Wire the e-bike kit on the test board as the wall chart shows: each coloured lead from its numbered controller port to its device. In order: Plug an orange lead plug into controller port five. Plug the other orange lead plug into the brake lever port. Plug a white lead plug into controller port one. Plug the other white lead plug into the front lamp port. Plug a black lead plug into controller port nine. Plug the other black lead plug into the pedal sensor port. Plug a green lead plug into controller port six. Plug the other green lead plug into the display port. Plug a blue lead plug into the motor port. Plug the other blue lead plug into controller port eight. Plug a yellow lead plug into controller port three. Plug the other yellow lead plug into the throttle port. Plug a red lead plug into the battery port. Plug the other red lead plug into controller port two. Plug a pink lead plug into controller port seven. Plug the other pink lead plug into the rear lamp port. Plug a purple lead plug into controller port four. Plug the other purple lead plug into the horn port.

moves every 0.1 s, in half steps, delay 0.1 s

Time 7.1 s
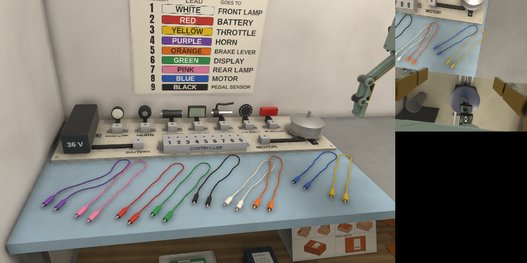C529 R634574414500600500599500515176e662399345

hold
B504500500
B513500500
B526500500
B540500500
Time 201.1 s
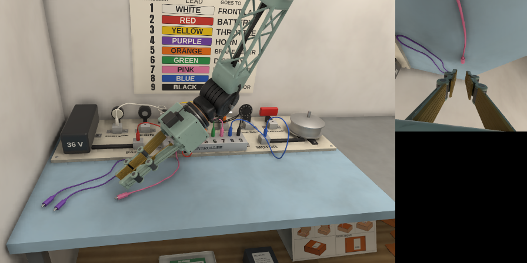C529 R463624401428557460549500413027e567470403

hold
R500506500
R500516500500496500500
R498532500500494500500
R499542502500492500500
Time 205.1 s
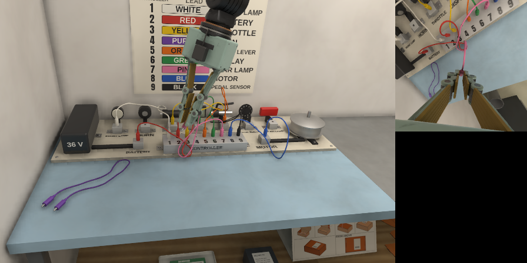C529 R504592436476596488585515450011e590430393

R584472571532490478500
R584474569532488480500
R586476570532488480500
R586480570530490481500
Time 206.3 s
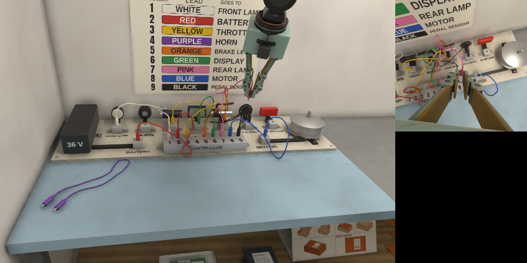C529 R557585479499593538598509482011e609415393

R586504572519490492500
R586504570519490494500
R581508567517490494500
R576512563515490494500
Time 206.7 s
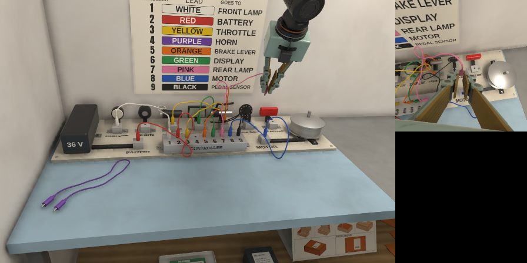C529 R575586493499588548599506491011e617415399

R566522555511492495500
R554536545509490496500
R543550535509490496500
R531560526509488496500
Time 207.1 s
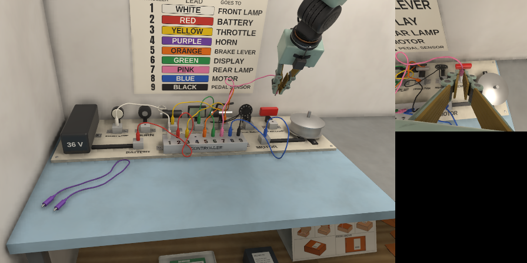C529 R588592504498585553600504499011e623418408

R518562516507486496500
R510568508505484497500
R505570503506482499500
R502572500504484499500
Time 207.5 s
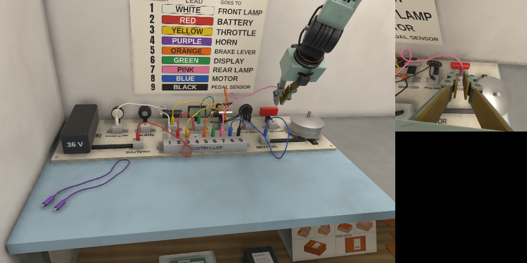C529 R592607507494582557599500511011e622429419

R498566500500490500500
R500550500498494500500
R500534500
R500518500
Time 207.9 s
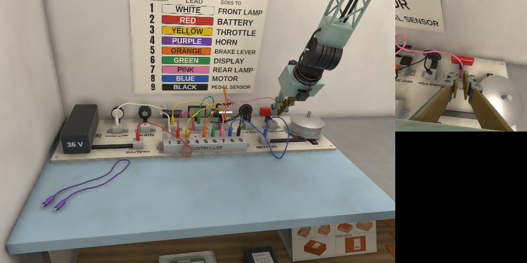C529 R592618507491582557599500516011e620437425

R500508500500500500500
hold
hold
hold
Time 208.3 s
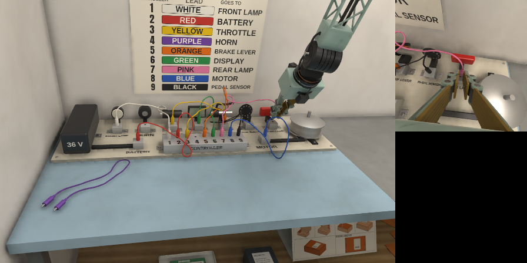C529 R592619507491582557599500516011e619438426

R500504500
R500508500
R500512500502500500500
R500514500
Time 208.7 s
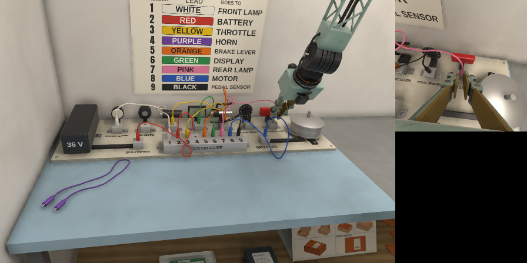C529 R592620507491582557599500516011e619439427

R500516500
R500518500
R500520500
R500522500
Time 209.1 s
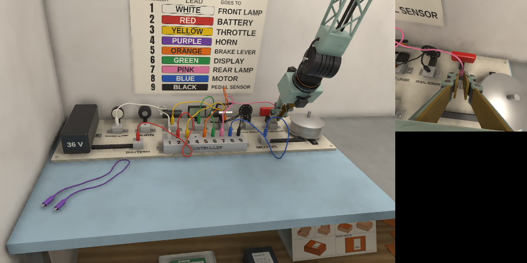C529 R592622507491581558599500516011e618441428

R500520500
hold
R502504500
R502498500
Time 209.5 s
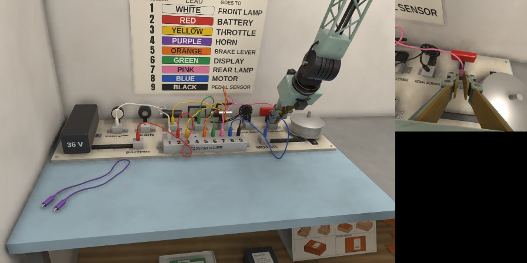C529 R592624507491581558599500516011e617442428

R502496500
hold
hold
R500498500500500500510
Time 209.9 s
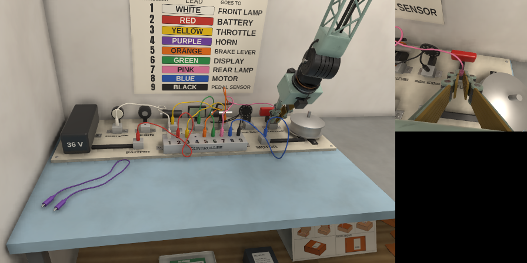C529 R592624507490581557599500516011e618442428

R500498500500502498509
hold
hold
hold
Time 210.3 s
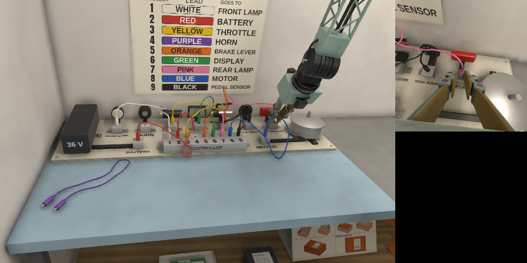C529 R592623507491582557599500516021e618442428

hold
hold
R503490493
R503476485498500500506
R504452474496502501500
